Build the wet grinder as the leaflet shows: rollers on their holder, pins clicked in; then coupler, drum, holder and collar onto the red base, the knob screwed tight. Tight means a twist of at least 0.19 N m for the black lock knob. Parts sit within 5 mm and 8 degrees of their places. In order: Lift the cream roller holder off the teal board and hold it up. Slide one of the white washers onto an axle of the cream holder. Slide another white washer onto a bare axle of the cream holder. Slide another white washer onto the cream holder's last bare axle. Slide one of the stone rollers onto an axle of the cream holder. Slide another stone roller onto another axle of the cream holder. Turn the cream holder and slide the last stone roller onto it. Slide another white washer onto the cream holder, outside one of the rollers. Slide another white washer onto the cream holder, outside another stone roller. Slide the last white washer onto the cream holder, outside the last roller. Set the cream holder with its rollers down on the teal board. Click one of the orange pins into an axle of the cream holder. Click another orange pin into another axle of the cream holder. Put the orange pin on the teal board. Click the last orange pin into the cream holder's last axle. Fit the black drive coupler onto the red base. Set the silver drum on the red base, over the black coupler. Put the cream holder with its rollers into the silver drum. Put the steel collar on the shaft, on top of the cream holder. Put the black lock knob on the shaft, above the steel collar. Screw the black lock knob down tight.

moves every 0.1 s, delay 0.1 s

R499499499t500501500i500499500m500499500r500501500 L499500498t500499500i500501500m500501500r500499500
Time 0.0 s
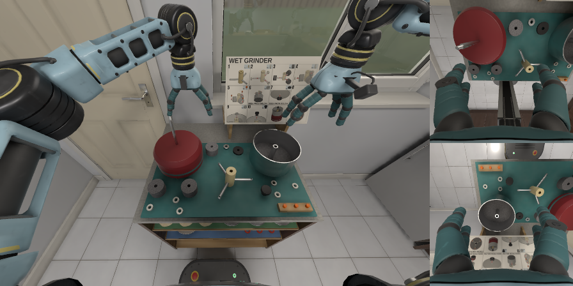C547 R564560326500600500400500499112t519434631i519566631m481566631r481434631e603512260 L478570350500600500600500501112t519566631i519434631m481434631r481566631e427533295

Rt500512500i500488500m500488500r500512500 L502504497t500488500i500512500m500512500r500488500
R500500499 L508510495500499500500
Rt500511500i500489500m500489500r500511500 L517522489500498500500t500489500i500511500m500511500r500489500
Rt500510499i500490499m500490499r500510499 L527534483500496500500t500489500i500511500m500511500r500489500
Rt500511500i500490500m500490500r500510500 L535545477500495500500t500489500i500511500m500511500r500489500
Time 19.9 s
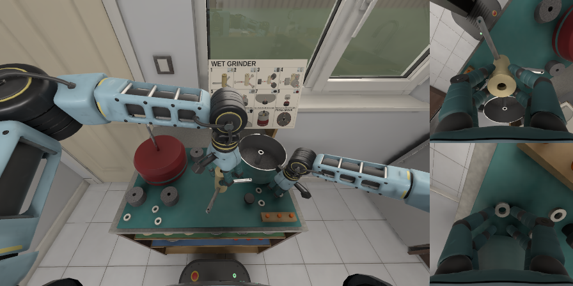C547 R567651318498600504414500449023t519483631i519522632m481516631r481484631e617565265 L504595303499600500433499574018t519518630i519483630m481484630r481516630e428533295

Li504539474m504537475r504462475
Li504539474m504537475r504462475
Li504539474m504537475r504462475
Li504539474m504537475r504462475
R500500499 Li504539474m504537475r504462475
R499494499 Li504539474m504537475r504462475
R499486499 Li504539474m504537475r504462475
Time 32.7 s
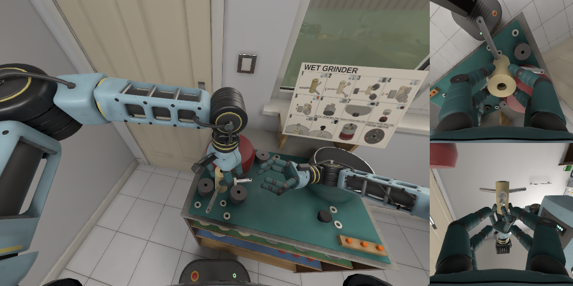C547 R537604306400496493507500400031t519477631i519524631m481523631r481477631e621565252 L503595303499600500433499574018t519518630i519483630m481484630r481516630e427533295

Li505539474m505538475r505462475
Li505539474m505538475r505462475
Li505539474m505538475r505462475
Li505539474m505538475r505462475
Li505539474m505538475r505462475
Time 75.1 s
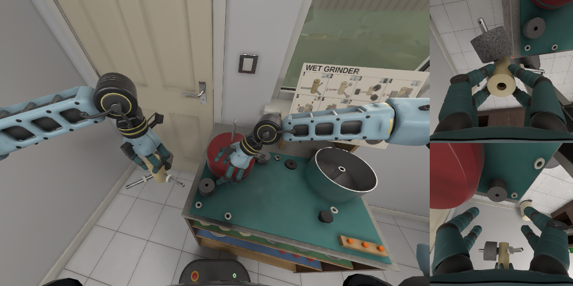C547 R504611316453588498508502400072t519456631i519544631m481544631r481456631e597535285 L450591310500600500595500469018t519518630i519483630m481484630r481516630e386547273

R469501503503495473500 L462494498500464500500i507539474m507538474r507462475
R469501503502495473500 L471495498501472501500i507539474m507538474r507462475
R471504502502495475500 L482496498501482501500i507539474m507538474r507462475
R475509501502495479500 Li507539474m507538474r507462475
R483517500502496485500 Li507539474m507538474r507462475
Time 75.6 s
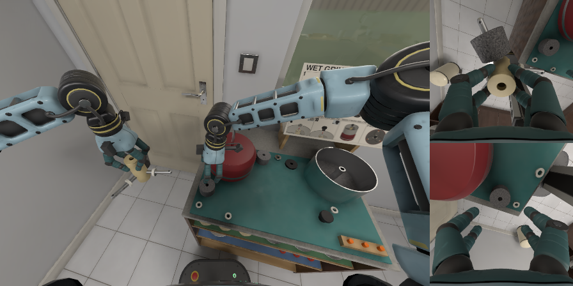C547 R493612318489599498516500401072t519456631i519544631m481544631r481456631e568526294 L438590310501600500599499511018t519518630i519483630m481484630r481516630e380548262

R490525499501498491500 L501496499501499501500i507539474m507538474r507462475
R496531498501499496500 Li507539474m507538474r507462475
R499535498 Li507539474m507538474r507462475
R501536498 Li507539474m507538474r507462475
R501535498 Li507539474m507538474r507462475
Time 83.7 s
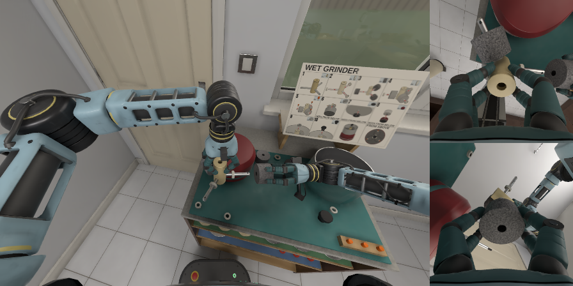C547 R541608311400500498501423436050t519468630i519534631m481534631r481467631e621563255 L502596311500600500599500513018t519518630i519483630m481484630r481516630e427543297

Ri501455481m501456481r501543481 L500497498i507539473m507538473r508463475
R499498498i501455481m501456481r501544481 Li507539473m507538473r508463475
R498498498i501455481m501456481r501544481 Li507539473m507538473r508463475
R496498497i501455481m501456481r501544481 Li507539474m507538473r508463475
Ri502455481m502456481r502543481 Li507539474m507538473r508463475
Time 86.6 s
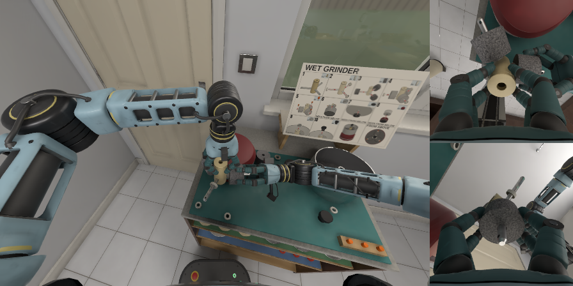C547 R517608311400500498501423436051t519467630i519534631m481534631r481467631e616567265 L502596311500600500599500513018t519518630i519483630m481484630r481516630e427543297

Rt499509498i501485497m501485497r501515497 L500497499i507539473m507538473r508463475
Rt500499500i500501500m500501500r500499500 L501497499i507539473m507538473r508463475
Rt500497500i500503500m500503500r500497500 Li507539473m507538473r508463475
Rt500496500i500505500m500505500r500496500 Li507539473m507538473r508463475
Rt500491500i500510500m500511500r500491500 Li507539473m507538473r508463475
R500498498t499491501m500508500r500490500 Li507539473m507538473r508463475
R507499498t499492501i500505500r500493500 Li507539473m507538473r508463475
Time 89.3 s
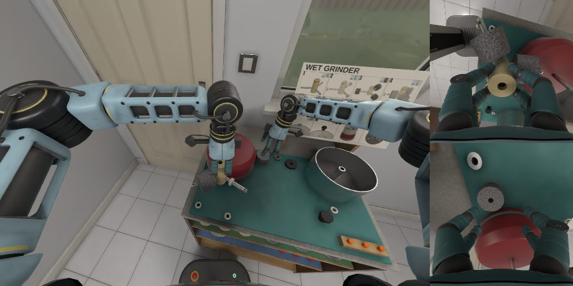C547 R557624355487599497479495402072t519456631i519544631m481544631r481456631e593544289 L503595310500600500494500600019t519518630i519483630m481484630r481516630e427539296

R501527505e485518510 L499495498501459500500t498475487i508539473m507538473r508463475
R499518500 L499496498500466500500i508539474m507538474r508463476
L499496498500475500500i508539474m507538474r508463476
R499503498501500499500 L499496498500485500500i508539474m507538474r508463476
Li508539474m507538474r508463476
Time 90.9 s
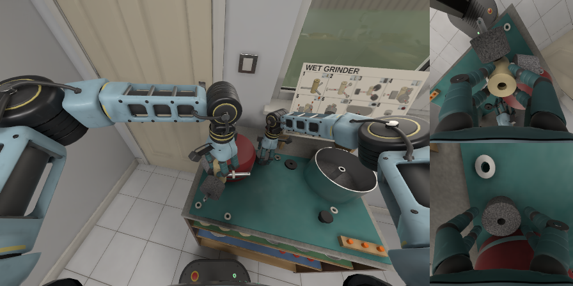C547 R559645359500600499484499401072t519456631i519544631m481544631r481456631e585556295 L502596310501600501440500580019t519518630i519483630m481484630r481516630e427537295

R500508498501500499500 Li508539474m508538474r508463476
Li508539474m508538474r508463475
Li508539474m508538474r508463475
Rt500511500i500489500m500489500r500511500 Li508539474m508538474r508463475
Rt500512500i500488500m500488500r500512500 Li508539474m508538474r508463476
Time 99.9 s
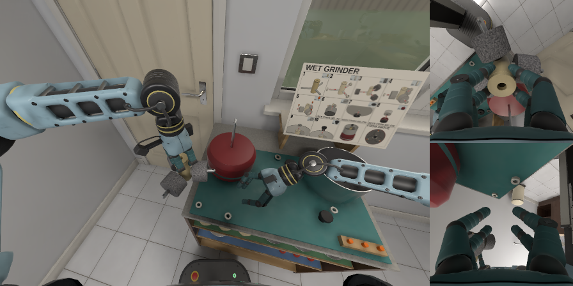C547 R522622298432572491532519407029t518477631i519523631m481522631r481478631e619556264 L473590310500600501440499580018t519518630i519483630m481484630r481516630e401537284

R473520480516479465500t500499500i500502500m500503500r500498500 Li508539474m508537475r508463476
R472520480514478465500 Li508539474m508537475r508463476
R473521481511478466500m500506501r500494501 L499494498499500500500i508539474m508537475r508463476
R474522481509479469500t500498501i500503501 Li508539474m508537475r508463476
R478521484507482475500 Li508539474m508537475r508463476
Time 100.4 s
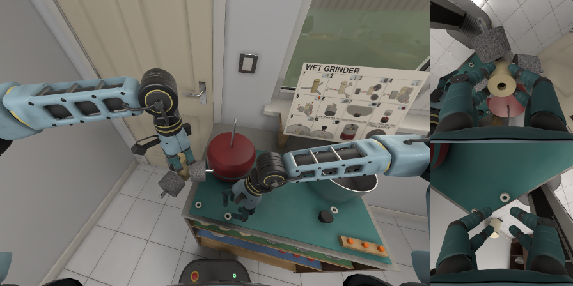C547 R513630291471595493563513423029t518477630i519522630m481522630r481478630e600549286 L472590310499600500440499580018t519518630i519483630m481484630r481516630e401537284

R484519487505486482500 Li508539474m508537475r508463476
R491514491503491489500 Li508539474m508537475r508463476
R496508494 Li508539474m508537475r508463476
Li508539474m508537475r508463476
L502495498i508539474m508537475r508463476
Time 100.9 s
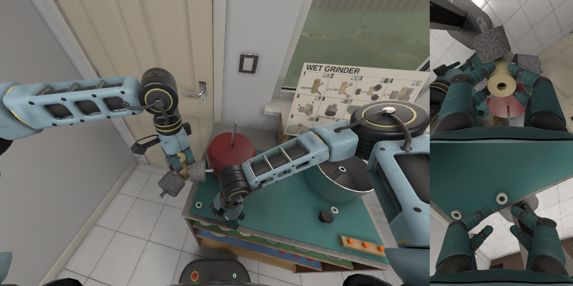C547 R508637287497600496577500437031t518476631i519524631m481523631r481477631e578548297 L472590310499600499440500580018t519518630i519483630m481484630r481516630e401537284

Li508539474m508537475r508463476
Li508539474m508537475r508463476
Li508539474m508537475r508463476
Li508539474m508537475r508463476
R502500499 Li508539474m508537475r508463476
R503500499 Li508539474m508537475r508463476
Li508539474m508537475r508463476
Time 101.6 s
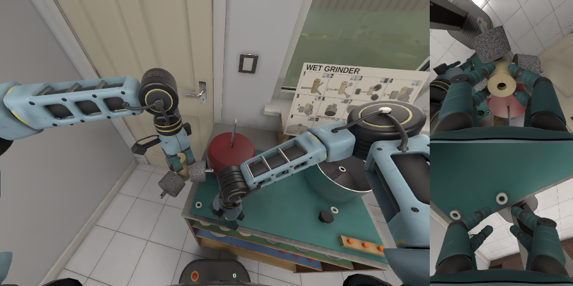C547 R508638287497600496578500437031t518476631i519524631m481523631r481477631e577549298 L472590310499600499440500580018t519518630i519483630m481484630r481516630e401537284

Li508539474m508537475r508463476
Li508539474m508537475r508463476
Li508539474m508537475r508463476
Li508539474m508537475r508463476
R501500498 Li508539474m508537475r508463476
R501505498 Li508539474m508537475r508463476
R501511498 Li508539474m508537475r508463476
R501519499 Li508539474m508537475r508463476
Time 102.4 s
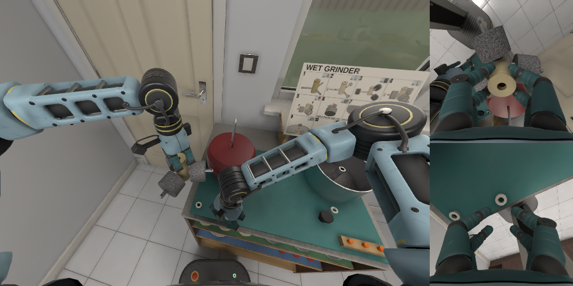C547 R508639287497600496578500437031t518476631i519524631m481523631r481477631e577549298 L472590310499600499440500580018t519518630i519483630m481484630r481516630e401537284

R501525499500501500500 Li508539474m508537475r508463476
R501526499 Li508539474m508537475r508463476
R501524499 Li508539474m508537475r508463476
R501518498 Li508539474m508537475r508463476
R501512498 Li508539474m508537475r508463476
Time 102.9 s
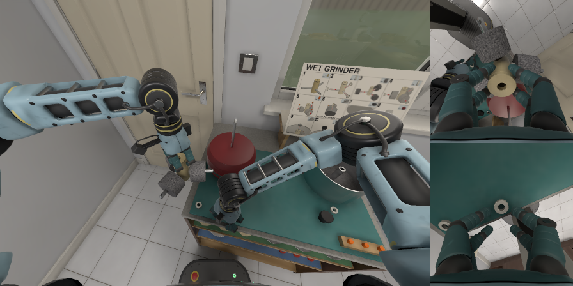C547 R508648287497600496577499437031t518476631i519524631m481523631r481477631e575554298 L472590310499600499440500580018t519518630i519483630m481484630r481516630e401537284

R501506498 Li508539474m508537475r508463476
Li508539474m508537475r508463476
Li508539474m508537475r508463476
Rt500504500i500496500m500497500r500503500 Li508539474m508537475r508463476
Rt500505500i500495500m500496500r500504500 Li508539474m508537475r508463476
Rm500496500 Li508539474m508537475r508463476
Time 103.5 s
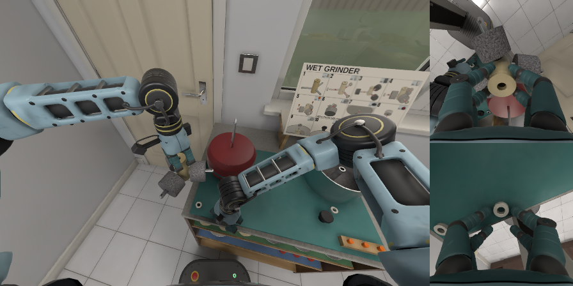C547 R508650287497600496577500436031t519476631i519523631m481523631r481477631e575556299 L472590310499600499440500580018t519518630i519483630m481484630r481516630e401537284

Rt500506500i500495500m500496501r500504501 Li508539474m508537475r508463476
Rt500506500i500496500m500496501r500504501 Li508539474m508537475r508463476
Rt500503499i500498499m500498500r500501500 Li508539474m508537475r508463476
Ri500497499m500498499r500501499 Li508539474m508537475r508463476
Rt500505499i500495499m500497499r500502499 Li508539474m508537475r508463476
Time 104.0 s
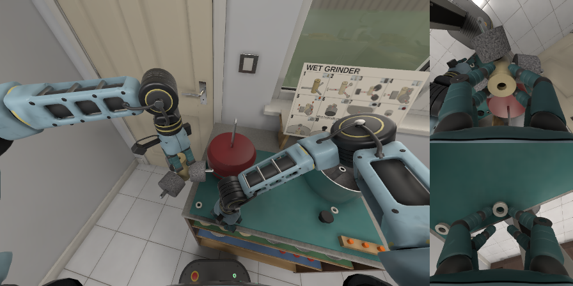C547 R508650287497600497577500437023t519479632i519518631m481517631r481482631e575556298 L472590310500600499440500580018t519518630i519483630m481484630r481516630e401537284

Li508539474m508537475r508463476
Ri500496499 L501494498i508539474m508537475r508463476
Rt500505499 Li508539474m508537475r508463476
Rr500501500 Li508539474m508537475r508463476
Li508539474m508537475r508463476
R502499498 Li508539474m508537475r508463476
R502492499499501501500 Lt498474486i508539473m508537475r508463475
R504484501499502504500 Li508539473m508537475r508463475
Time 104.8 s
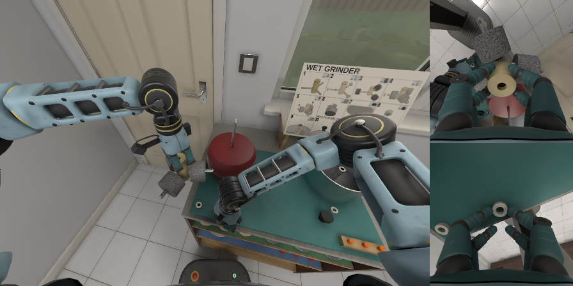C547 R508650287497600496577500437022t519479632i519517631m481515631r481484630e575556298 L472590310500600499440500580018t519518630i519483630m481484630r481516630e401537284

R507474504498506509500 Li508539474m508537475r508463476
R513468508497511516500e551485479 Li508539474m508537475r508463476
R519466511496516523500 Li508539474m508537475r508463476
R524466515495520529500 Li508539474m508537475r508463476
R526467517493522533500 Li508539474m508537475r508463476
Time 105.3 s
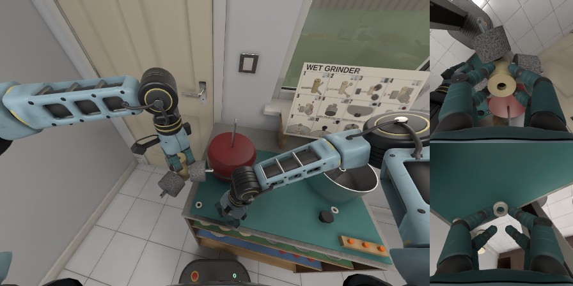C547 R512639290478597494567511427021t519480632i519518631m481515631r481485630e596551289 L472589310500600499440500580018t519518630i519483630m481484630r481516630e401537284

R527468517490522534500 Li508539474m508537475r508463476
R527469518487521535500 Li508539474m508537475r508463476
R527469519485520535500 L502495499i508539474m508537475r508463476
R527469520484519535500 L507496499i508539474m508537475r508463476
R527469520484519535500 L516498499i508539474m508537475r508463476e514496509
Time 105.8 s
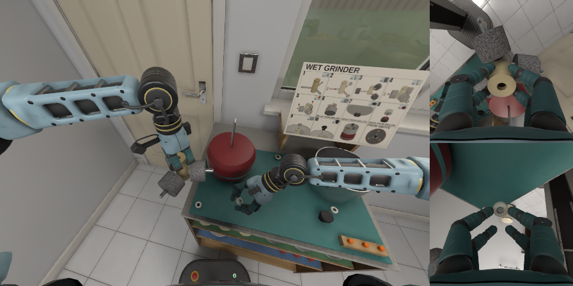C547 R520627296439579492539521410021t519480632i519518631m481515631r481485630e616556267 L472589310500600499440500580018t519518630i519483630m481484630r481516630e400537284

R528469520483518536500 L528500499i508539474m508537475r508463476e523495514
R528469520482516536500t500502500i500498500r500501500 L539501499i508539474m508537475r508463476e533495518
R527469520480514537500i500502501m500501501r500499501 L547503499501499500500i508539474m508537475r508463476e541497520
R521475517484510529500 L539501498i508539474m508537475r508463476e534497515
L524499498501500499500i508539474m508537475r508463476e521499509
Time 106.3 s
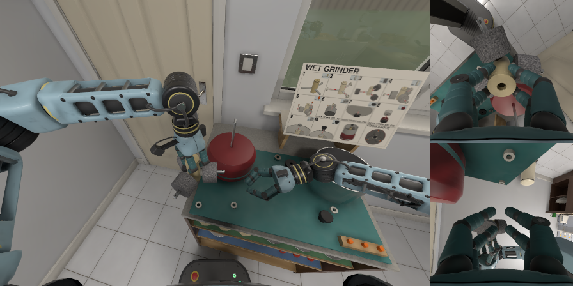C547 R531614305407536495507505400014t519484631i519514631m481515631r481484631e623561252 L485592311499600499440500580018t519518630i519483630m481484630r481516630e413536291

Rt500499500 Li508539474m508537475r508463476e508499503
Li508539474m508537475r508463476
R498498498500500501500 Li508539474m508537475r508463476
Li508539474m508537475r508463476
Li508539474m508537475r508463476
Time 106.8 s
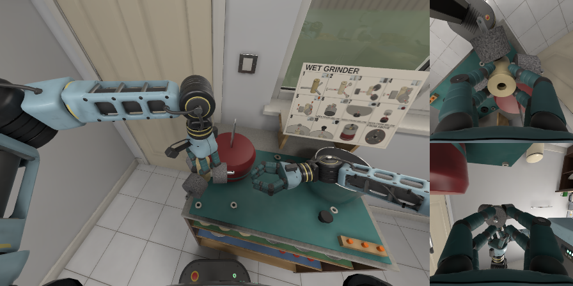C547 R533611307403525497503500400016t519484631i519516631m481516631r481484631e623561252 L490593311500600500440500580018t519518630i519483630m481484630r481516630e415536292

Li508539474m508537475r508463476
Li508539474m508537475r508463476
Li508539474m508537475r508463476
R498499498501500499500t500493500i500507500m500507500r500493500 L497495498i508539474m508537475r508463476
R496502497502499495500i500508500m500508500 L492494498i508539474m508537475r508463476
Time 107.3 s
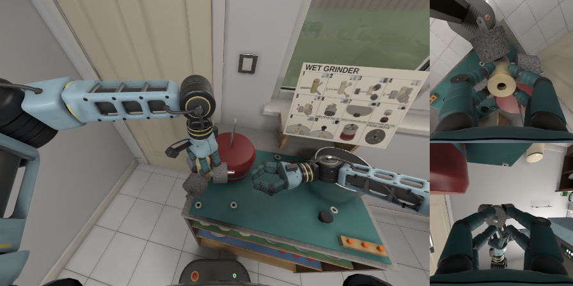C547 R533611307403525497503500400016t519483631i519516631m481516631r481484631e623561252 L489593311500600500440500580018t519518630i519483630m481484630r481516630e415536292

R494505496504498490500 L485493498i508539474m508537475r508463476
R489510493506496482500 L472491498i508539474m508537475r508463476
R484514492509495475500i500501500 L460489498i508539474m508537475r508463476
R481517491511493469500 L452488497i508539474m508537475r508463476
R479518491512492466500 L452488497i508539474m508537475r508463476
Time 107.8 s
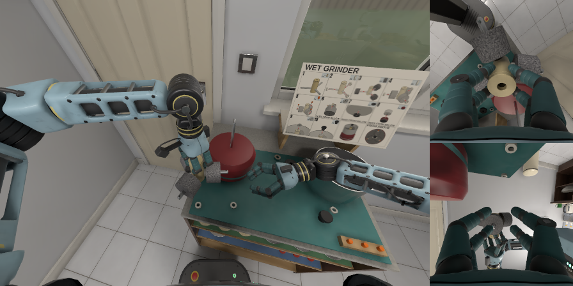C547 R530615306409540495508505400031t519477631i519524631m481524632r481477631e622560252 L482592310500600500440500580018t519518630i519483630m481484630r481516630e408537289

R479519491512491464500 L460490497i508539474m508537475r508463476
R479520491512490464500 L471491498i508539474m508537475r508463476
R480520492512489463500e471476554 L483493498i508539474m508537475r508463476
R480520492511488463500e459472562 Li508539474m508537475r508463476
R480521492510487463500 Li508539474m508537475r508463476
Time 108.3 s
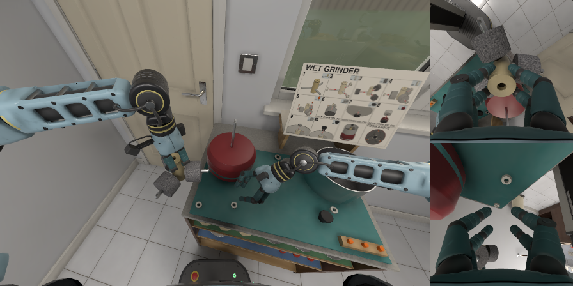C547 R522625302443582494528512405031t519477631i519524631m481524632r481477631e614553271 L468590310500600500440500580018t519518630i519483630m481484630r481516630e397538282

R480522492508487464500 Li508539474m508537475r508463476
R481522492507488467500 Li508539474m508537475r508463476
R482522493506489471500 Li508539474m508537475r508463476
R487520493504492479500 Li508539474m508537475r508463476
R492516495503495486500 Li508539474m508537475r508463476
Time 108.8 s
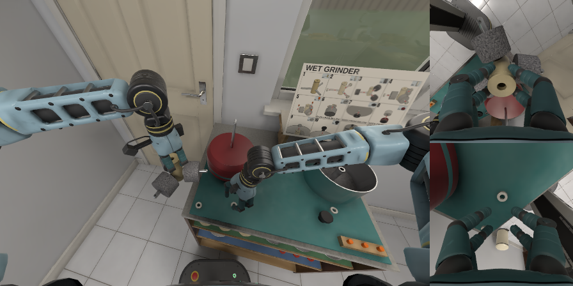C547 R515635299486599496548503412031t519477631i519524631m481524632r481477631e589547292 L467590310500600500440500580018t519518630i519483630m481484630r481516630e397538281

Li508539474m508537475r508463476
R499504497501499497500 Li508539474m508537475r508463476
Li508539474m508537475r508463476
Li508539474m508537475r508463476
Li508539474m508537475r508463476
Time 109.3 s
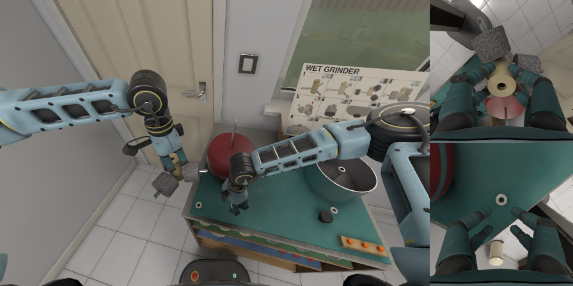C547 R514638299496600498551500414031t519477631i519524631m481524632r481477631e584548295 L467590310500600500440500580018t519518630i519483630m481484630r481516630e397538281

Li508539474m508537475r508463476
Li508539474m508537475r508463476
R501501499 Li508539474m508537475r508463476
R501509498 Li508539474m508537475r508463476
R501519498e495509503 Li508539474m508537475r508463476
R501528498e493515504 Li508539474m508537475r508463476
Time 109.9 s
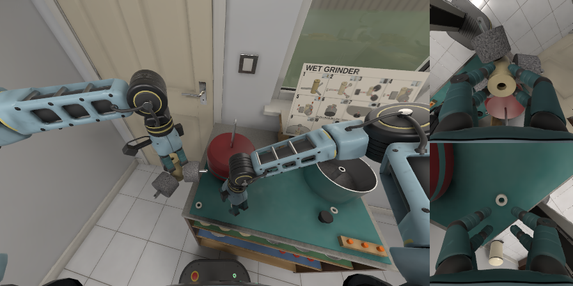C547 R514641299495600497551500414031t519477631i519523631m481524632r481477631e583549295 L467590310500600500440500580018t519518630i519483630m481484630r481516630e397538281

R502532499500499500500e492517504 Li508539474m508537475r508463476
R501527499e492515504 Li508539474m508537475r508463476e500499500
R501519498 Li508539474m508537475r508463476
R501510498 Li508539474m508537475r508463476
Li508539474m508537475r508463476
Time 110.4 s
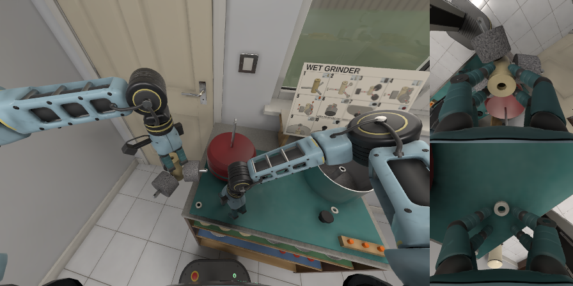C547 R514650299496600497552500414031t519477631i519523631m481524632r481477631e581554297 L467590310500600500440500580018t519518630i519483630m481484630r481516630e397538281

Li508539474m508537475r508463476
Rt500504500i500495500m500494500r500506500 Li508539474m508537475r508463476
Li508539474m508537475r508463476
Rm500494500 Li508539474m508537475r508463476
Rt500505500i500494500m500496500r500504500 Li508539474m508537475r508463476
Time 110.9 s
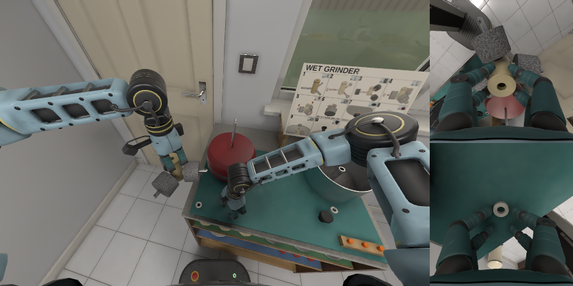C547 R514651299496600497552500414027t519479631i519523631m481519632r481481631e581554297 L467590310500600500440500580018t519518630i519483630m481484630r481516630e397538282

Rt500504500 Li508539474m508537475r508463476
Ri500494500 Li508539474m508537475r508463476
Ri500496499m500496499r500504499 Li508539474m508537475r508463476
Rt500501500 Li508539474m508537475r508463476
Ri500494499m500495499r500504499 Li508539474m508537475r508463476
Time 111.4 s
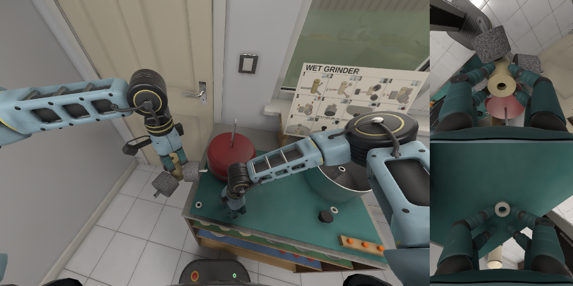C547 R514650299496600497552499414024t519482631i519522632m481515631r481486631e580554297 L467590310500600500440500580018t519518630i519483630m481484630r481516630e397538282

Rt500501499m500497499 Li508539474m508537475r508463476
Li508539474m508537475r508463476
Li508539474m508537475r508463476
Rt500502500i500494499 Li508539474m508537475r508463476
Li508539474m508537475r508463476
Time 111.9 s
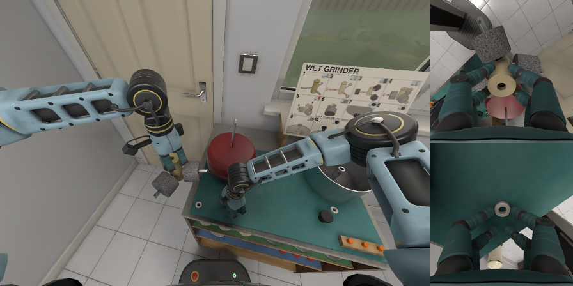C547 R514650299496600497552499414023t519482631i519522632m481512630r481488630e580554297 L467590310500600500440500580018t519518630i519483630m481484630r481516630e397538282

Li508539474m508537475r508463476
R501497499500501501500 Li508539474m508537475r508463476
R502490499500501502500 Li508539474m508537475r508463476
R504480500499504506500 Li508539474m508537475r508463476
R508471501499507511500 Li508539473m508537475r508463475
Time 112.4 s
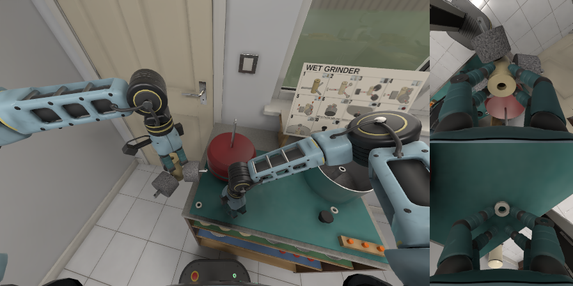C547 R515648299494600497550500414022t519482631i519521632m481512630r481488630e583552296 L467590310500600500440500580018t519518630i519483630m481484630r481516630e397538281

R513467503497512519500 Li508539473m508537475r508463475
R518466506496517526500 Li508539474m508537475r508463476
R521467509494520531500 Li508539474m508537475r508463476
R523468510492522533500 Li508539474m508537475r508463476
R523469510489522534500 L506495499i508539473m508537475r508463475
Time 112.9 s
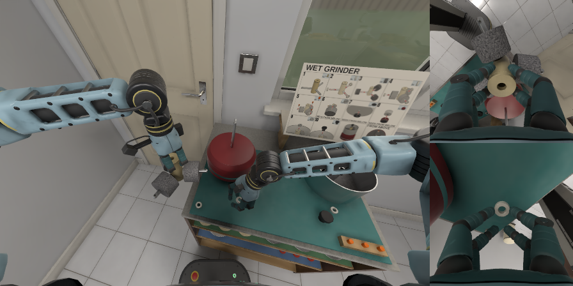C547 R520635301461592495529507404022t519482631i519520632m481512630r481488630e607552280 L467590310500600500440500580018t519518630i519483630m481484630r481516630e396538281

R522469511487521535500 L512496498i508539473m508537475r508463475
R523469511485519536500 L524498498i508539473m508537475r508463475
R523470512484518536500 L537500499i508539474m508537475r508463476
R524470512483518536500 L549502499i508539474m508537475r508463476
R523470512482517536500 L557503499i508539474m508537475r508463476
